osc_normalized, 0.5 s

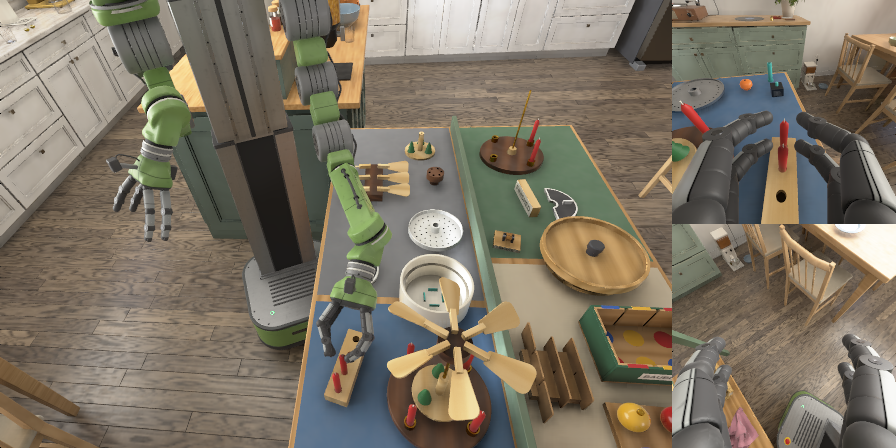R 391 -300 275, 31 -53 -79, -86 -50 0, 126, tips 18 -74 147, 18 74 147, -18 74 147, -18 -74 147. L 768 37 128, 72 -53 -44, -59 -80 0, 25, tips 18 21 147, 18 -20 147, -18 -21 147, -18 21 147. Base. Camera 1105 -25 839, -68 16 -71, 31 95 -8

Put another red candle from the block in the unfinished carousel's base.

[0.000, 0.000, 0.000, 0.000, 0.000, 0.000, -1.00, 0.000, 0.000, 0.000, 0.000, 0.000, 0.000, 0.000, 0.000, 0.000, 0.000, 0.000, 0.000, -0.005, 0.002, -0.159, 0.000, 0.000, 0.000, 0.60, 0.000, 0.000, 0.000, 0.000, 0.000, 0.000, 0.000, 0.000, 0.000, 0.000, 0.000, 0.000, 0.000, 0.000, 0.000]
